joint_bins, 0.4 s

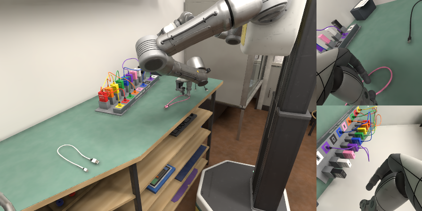R joints 12 52 -5 118 56 -55 -60, 656 -395 1084, 73 -21 -65, 28 96 0, 11, tips 15 31 134, 17 70 135, 7 47 80, -11 44 71. L joints 65 26 -117 119 2 -66 102, 395 -60 855, 0 0 -100, -77 64 0, 6, tips 17 -35 123, 18 -67 124, 7 -47 80, -11 -43 72. Torso joints 848. Base. Camera 151 986 1373, 32 -82 -48, -94 -34 -4

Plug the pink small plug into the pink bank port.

128 128 128 128 128 128 128 28 128 128 128 128 128 128 128 128 128 128 128 128 120 125 124 112 119 139 129 14 128 128 128 128 128 128 128 128 128 128 128 128 129 128 128 128
